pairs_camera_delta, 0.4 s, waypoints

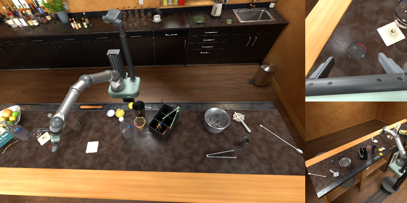R -714 297 1104, -45 72 53, -46 -69 56, 110. Base. Camera 2167, -7 -60 -80

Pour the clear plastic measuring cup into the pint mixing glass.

position x=-17 y=+31 z=+32 rotation rx=-0.5 ry=-5.5 rz=-7.3
